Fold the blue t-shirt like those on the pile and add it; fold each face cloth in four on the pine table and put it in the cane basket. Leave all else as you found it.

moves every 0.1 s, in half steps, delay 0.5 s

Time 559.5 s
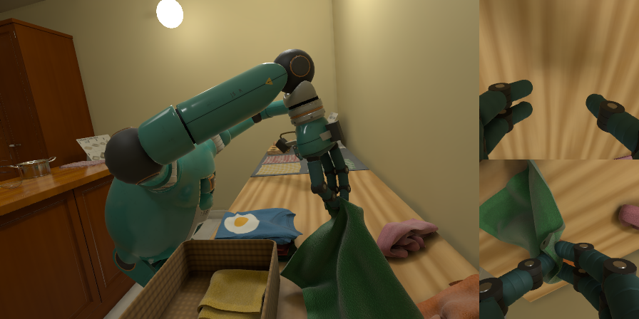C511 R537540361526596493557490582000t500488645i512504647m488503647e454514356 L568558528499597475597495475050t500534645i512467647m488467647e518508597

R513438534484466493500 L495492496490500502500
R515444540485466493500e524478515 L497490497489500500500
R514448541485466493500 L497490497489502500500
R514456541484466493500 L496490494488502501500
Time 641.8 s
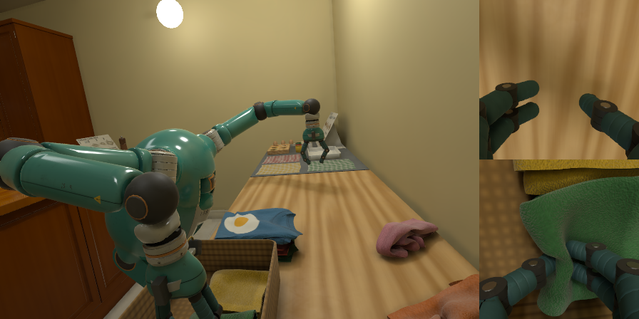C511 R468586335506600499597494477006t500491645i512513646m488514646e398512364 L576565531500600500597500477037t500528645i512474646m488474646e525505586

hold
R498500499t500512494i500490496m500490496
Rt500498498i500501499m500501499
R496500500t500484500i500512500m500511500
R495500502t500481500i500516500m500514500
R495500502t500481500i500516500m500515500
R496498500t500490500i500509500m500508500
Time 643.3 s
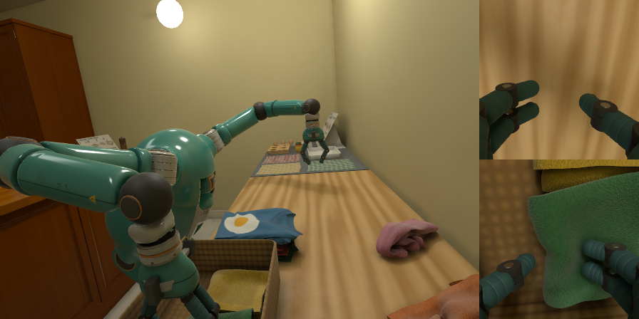C511 R466586335505600499597495477043t500469645i512529646m488529646e396512365 L576565531500600500597500477037t500528645i512474646m488474646e525505586

hold
hold
R497482501
R497462501
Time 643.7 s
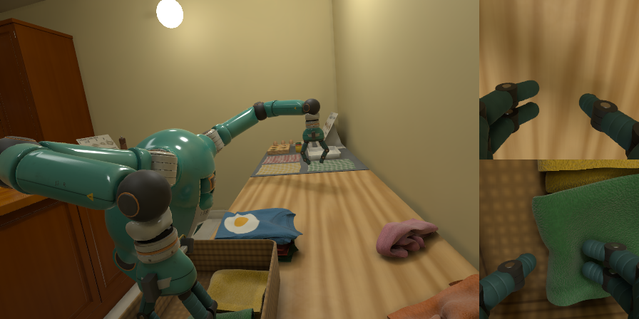C511 R465585336505600499597495477042t500470645i512529646m488529646e395512365 L576565531500600500597500477037t500528645i512474646m488474646e525505586

R497446501501500503500
R502438501
R507432499502500505500e511500494
R512430499501500507500e521502487
R521432498
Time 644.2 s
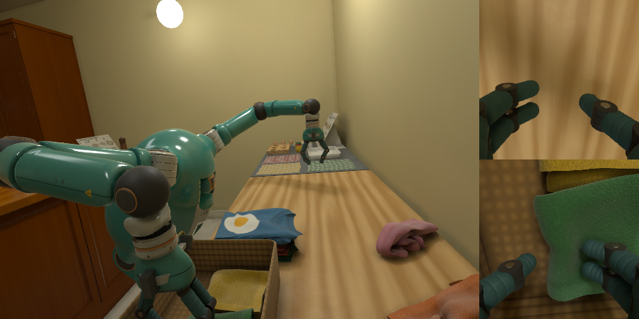C511 R465579336505600499597495477042t500470645i512529646m488529646e395511366 L575565531500600500597500477037t500528645i512474646m488474646e525505586

R529438500500500500500
R539450502500500496500
R548458502
R548466502500500496500
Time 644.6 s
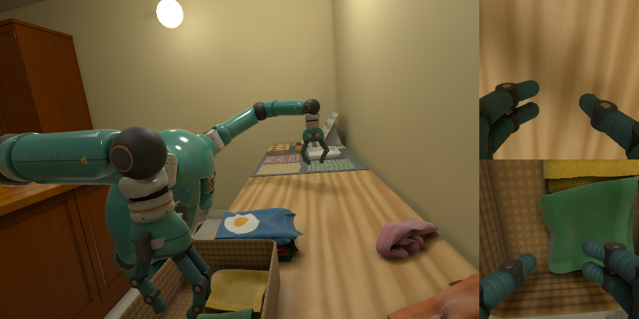C511 R466566336501600500597499477042t500470645i512529646m488529646e397511365 L575565531500600500597500477037t500528645i512474646m488474646e525505586

R540474503
R523486502499500497500
hold
hold
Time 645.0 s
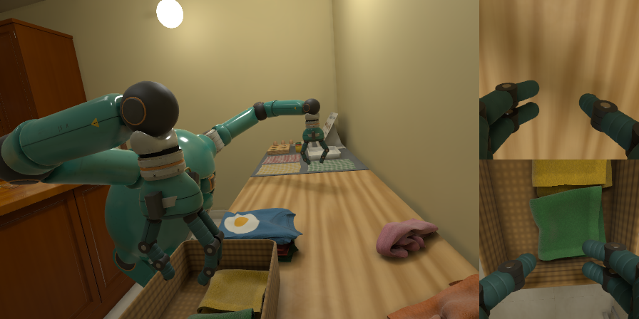C511 R474554336503600500597497477042t500470645i512529646m488529646e404510361 L575565531500600500597500477037t500528645i512474646m488474646e525505586

hold
R525500503500496500500t500505500i500496500m500496500
R550500505499490497500
R567502506499486497500i500496500
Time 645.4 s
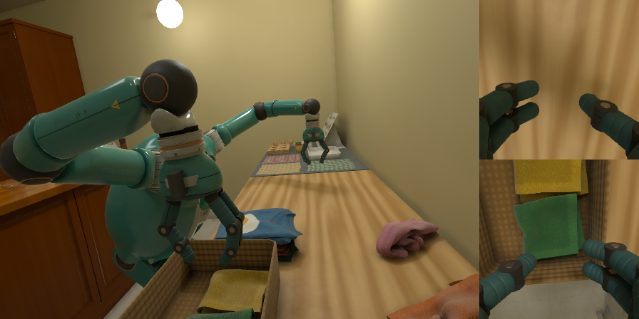C511 R480551336505600499597495477042t500470645i512529646m488529646e409510360 L576565531500600500597500477037t500528645i512474646m488474646e525505586

R576500508499484497500t500501500i500499500m500500501
R584500509499482497500t500506498i500496499m500496499
R590500510498480495500t500502500i500499500m500499500
R594500509498478495500t500507498i500495499m500495499
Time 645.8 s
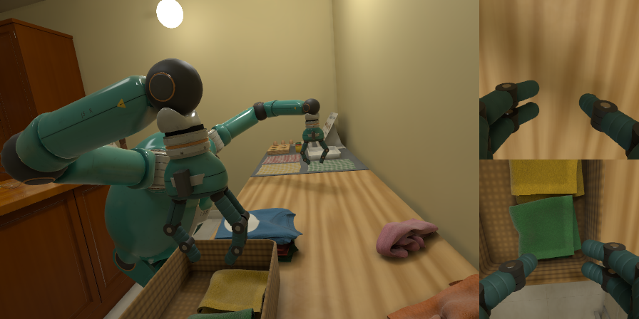C511 R486551336506600499598494480036t500473645i512527646m488527646e413510358 L575565531500600500597500477037t500528645i512474646m488474646e525505586

R597502508500478496500t500497501i500500501m500500501
R598508511500478496500t500497501
R595518512499478497500e589512507
R592530511498478499500e584510514
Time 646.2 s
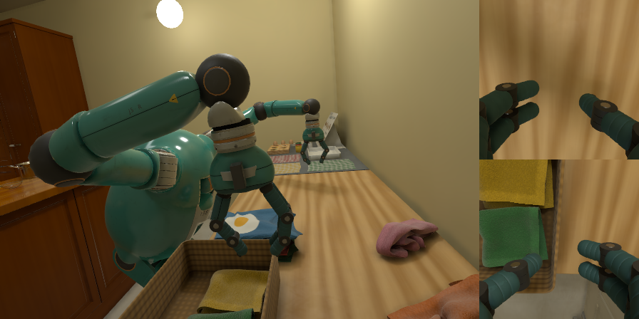C511 R504551338508600500599492494029t500478644i512524646m488524646e429512355 L576565531500600500597500477037t500528645i512474646m488474646e525505586

R585538510498478499500e580512516
R577544508498480499500
R567546508498484499500
R557544506498486499500
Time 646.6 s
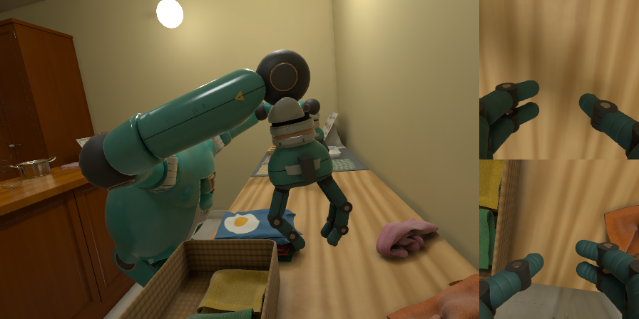C511 R528554341510599502599490513031t500476645i512524647m488524647e449515355 L576565531500600500597500477037t500528645i512474646m488474646e525505586

R546534505501488498500
R527520503
R506506501498498499500
hold
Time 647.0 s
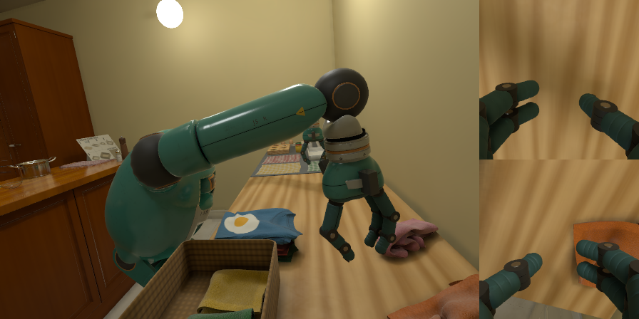C511 R543563343510600502596490526031t500475645i512524647m488524647e466519359 L576565531500600500597500477037t500528645i512474646m488474646e525505586

R500500500500500500500
hold
R500500500
R500500500
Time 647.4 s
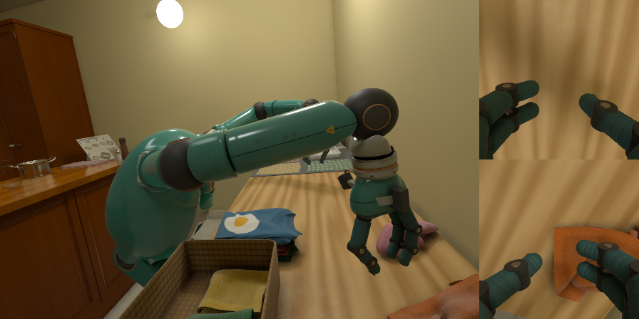C511 R549567344510599503594490532031t500475645i512524647m488524647e472522361 L576565531500600500597500477037t500528645i512474646m488474646e525505586

R506510496500502500500
R513524491499504502500
R516536488498504504500
R518544488498504504500
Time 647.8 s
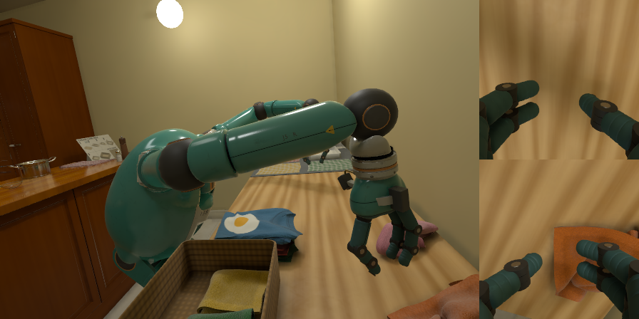C511 R549567343510599503594490532031t500475645i512524647m488524647e472522361 L576565531500600500597500477037t500528645i512474646m488474646e525505586

R515548491499506502500
R512550492499506502500
R509548495499504502500
R503546497499504502500
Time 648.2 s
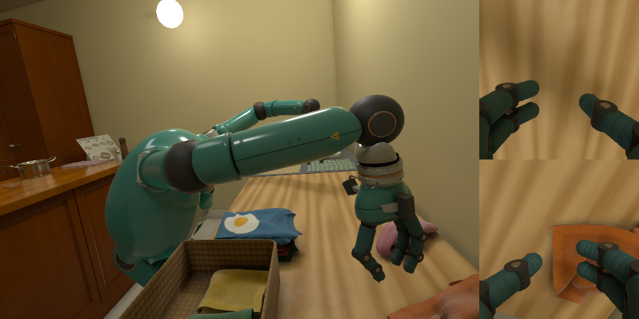C511 R551572342509600502595491530031t500475645i512524647m488524647e476524363 L576565531500600500597500477037t500528645i512474646m488474646e525505586

R503540499
R500532500
R500518500500500500500
hold
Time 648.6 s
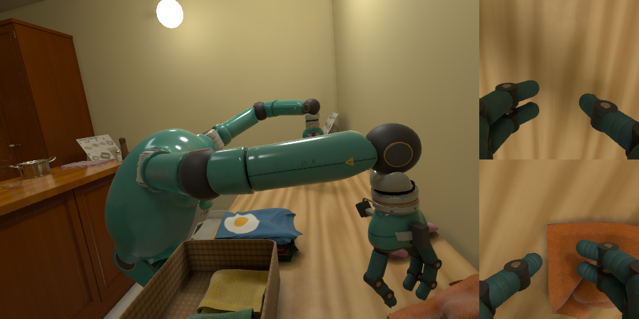C511 R554583340507600502596493526031t500475645i512524647m488524647e480529365 L576565531500600500597500477037t500528645i512474646m488474646e525505586

hold
hold
hold
R500502500
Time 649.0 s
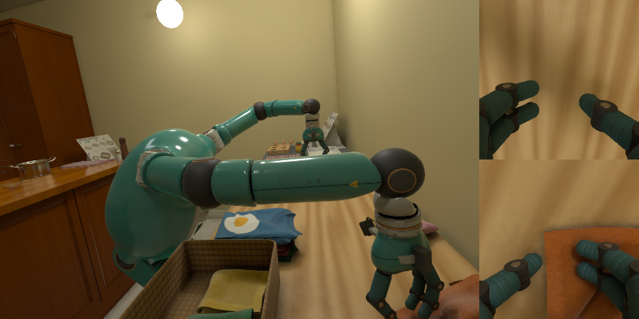C511 R554590340506600502597494525031t500475645i512524647m488524647e480532365 L576565531500600500597500477037t500528645i512474646m488474646e525505586

R500504500
R500506500
R502506501
R502506501
R500506500
R500506500
R500504500
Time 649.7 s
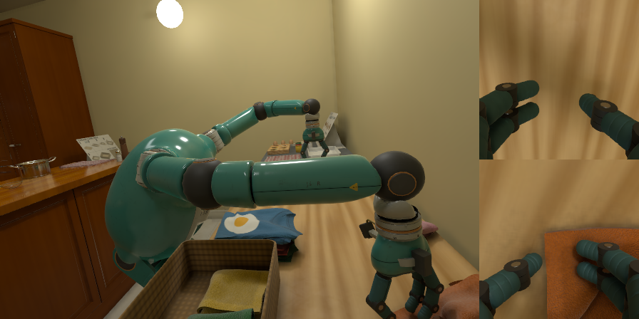C511 R554591340506600502597494525031t500475645i512524647m488524647e480532365 L576565531500600500597500477037t500528645i512474646m488474646e525505586

R500506500
Rt500499500
hold
hold
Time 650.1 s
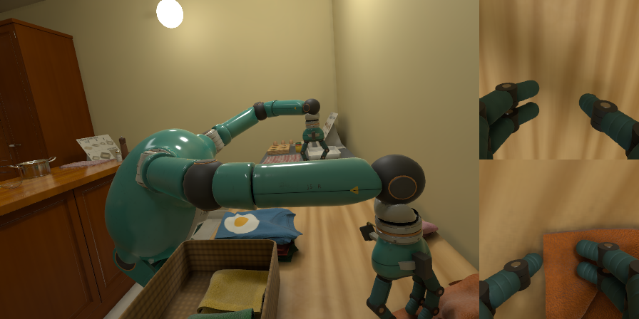C511 R554592340506600502597494525031t500475645i512524647m488524647e480533365 L575565531500600500597500477037t500528645i512474646m488474646e525505586

Rt500504501i500495500m500495500
hold
Rt500504500i500495500m500495500
Rt500506500i500495500m500495500
Rt500506500i500495500m500495500
Ri500495500m500495500
Rt500506500i500495500m500494500
Rt500506500i500495500m500494500
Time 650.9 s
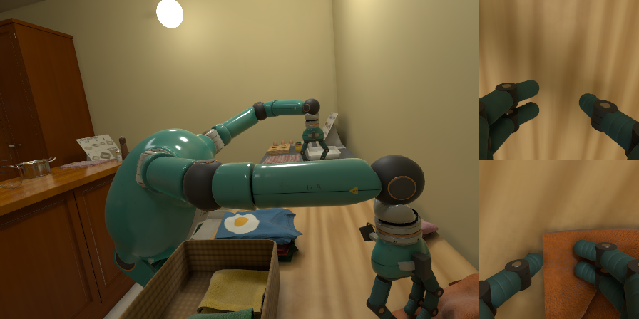C511 R554592340506600501597494525026t500477646i512520647m488521647e480533365 L575565531500600500597500477037t500528645i512474646m488474646e525505586

Rt500506500i500495500m500494500
Rt500506500i500494500m500494500
R498508499t500506500i500494500m500494500
Rt500506500i500494500m500494500
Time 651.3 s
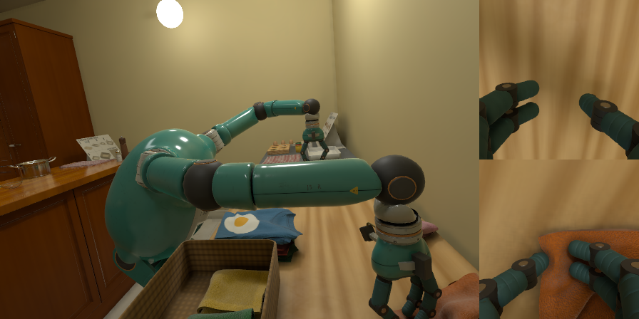C511 R554592340506600501597493525014t500484646i512515647m488515647e480533365 L575565531500600500597500477037t500528645i512474646m488474646e525505586

Rt500507499i500494499m500496499
Rt500503499i500493500m500498499
R498508499i500493499
Rt500507497i500496498m500494498
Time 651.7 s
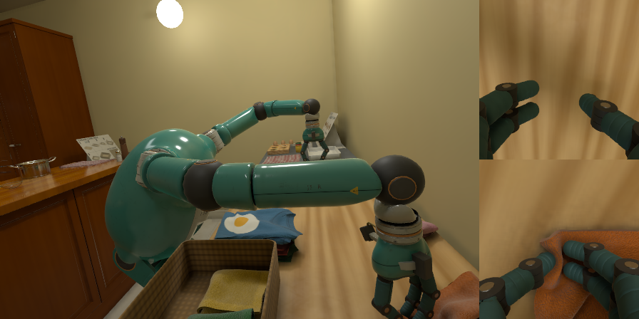C511 R554592340507600502597493525004t500489646i512511647m488510647e480533365 L575565532500600500597500477037t500528645i512474646m488474646e525505586

Rt500514494i500492496m500489496
R496508498t500519491i500488494m500485494
Rt500520490i500486493m500485493
hold
hold
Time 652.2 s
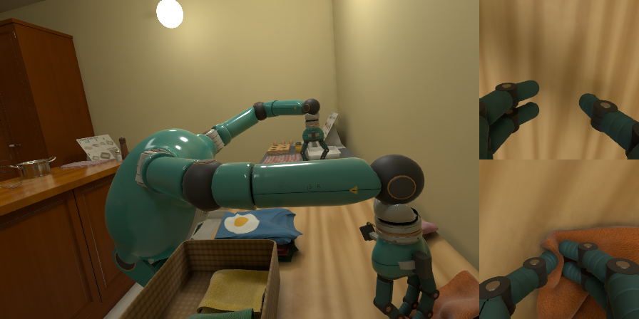C511 R554592340507600502597493525000t500491647i512507648m488509648e480533365 L575565532500600500597500477037t500528645i512474646m488474646e525505586

hold
hold
hold
R498508499
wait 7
R496486500498498499500 L499498497497500501500
R495464502496498498500 L497494497494500499500
R495448502495496496500 L497492497491500500500
R494442504495496496500 L497492497491500500500
R492440503495496496500 L498492495490502502500
R494436504496496494500 L496492494490502502500
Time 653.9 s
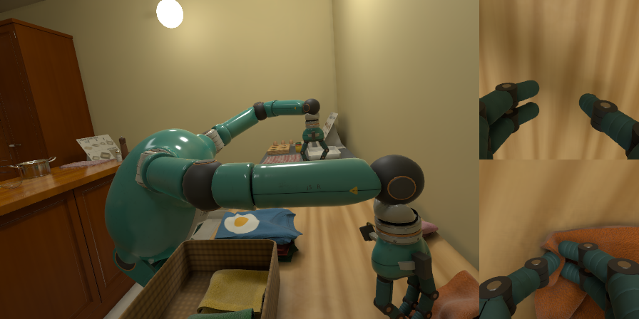C511 R554589340507600501596493526000t500493646i512507647m488508647e479532364 L575564531500600499597500477037t500528645i512474646m488474646e525505586

R493432506496494494500 L496492494490500502500
R492428507496492494500 L495490496490500502500
R491426509497490492500 L497490497488500501500
R491424511497490492500 L496490494488500501500
